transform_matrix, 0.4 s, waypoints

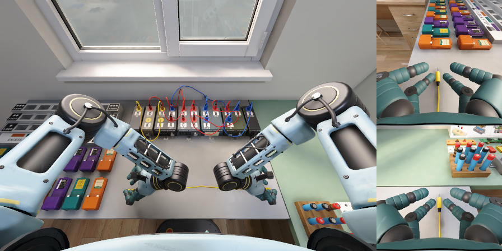R 275 -310 61, 0 -87 -50, -100 0 0, 33, tips 19 -24 109, 19 25 109, -19 16 131, -19 -15 131. L 273 225 61, 0 87 -50, 100 0 0, 32, tips 19 24 109, 19 -24 109, -19 -16 131, -19 15 132. Base. Head 0 53. Camera 128 0 636, 60 0 -80, 0 -100 0
right matrix: 0.001 -1.000 0.000 0.275 -0.501 0.000 -0.866 -0.310 0.866 0.001 -0.501 0.061; gripper: 0.033; thumb: 0.019 -0.024 0.109; index: 0.019 0.025 0.109; middle: -0.019 0.016 0.131; ring: -0.019 -0.015 0.131
left matrix: -0.003 1.000 -0.002 0.273 0.500 0.003 0.866 0.225 0.866 0.002 -0.500 0.061; gripper: 0.032; thumb: 0.019 0.024 0.109; index: 0.019 -0.024 0.109; middle: -0.019 -0.016 0.131; ring: -0.019 0.015 0.132
base: 0.000 0.000 0.000
head: 0.001 0.925

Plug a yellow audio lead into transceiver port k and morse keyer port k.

right matrix: -0.003 -1.000 -0.008 0.275 -0.501 0.008 -0.865 -0.315 0.866 0.001 -0.501 0.045; gripper: 0.032; index: 0.019 0.024 0.109
left matrix: -0.015 1.000 -0.025 0.272 0.500 0.029 0.866 0.232 0.866 0.001 -0.500 0.045
